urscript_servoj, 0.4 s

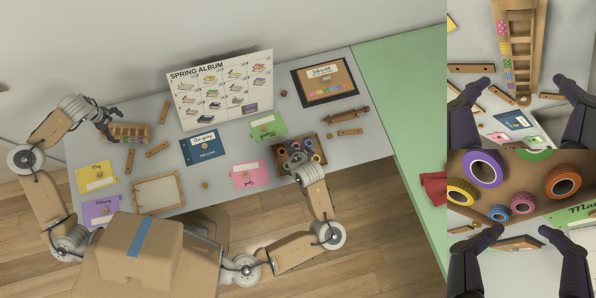R joints 89 65 -73 99 -75 -27 41, 530 -463 69, 60 -15 -79, 24 97 0, 50, tips 0 -34 146, 0 33 147. L joints 124 33 -122 75 -71 37 -41, 484 292 97, 3 -23 -97, 100 10 1, 94, tips 0 56 146, 0 -55 147. Torso joints 387. Base. Camera 170 -186 1264, 24 3 -97, 15 -99 1
servoj([1.5531, 1.1288, -1.2824, 1.7293, -1.3068, -0.4736, 0.7165]) # right
rq_move(154) # right
set_thumb([0.000, -0.034, 0.146]) # right
set_index([0.000, 0.033, 0.147]) # right
servoj([2.1616, 0.5756, -2.1252, 1.3164, -1.2438, 0.6392, -0.7164]) # left
rq_move(65) # left
set_thumb([0.000, 0.056, 0.146]) # left
set_index([0.000, -0.055, 0.147]) # left
set_torso([0.387])
set_base([0.000, 0.000, 0.0000])

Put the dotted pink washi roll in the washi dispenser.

servoj([1.5539, 1.1268, -1.2823, 1.7318, -1.3096, -0.4748, 0.7202]) # right
rq_move(152) # right
set_thumb([0.000, -0.035, 0.146]) # right
servoj([2.1623, 0.5792, -2.1276, 1.3156, -1.2445, 0.6397, -0.7215]) # left
rq_move(64) # left
set_index([0.000, -0.056, 0.146]) # left
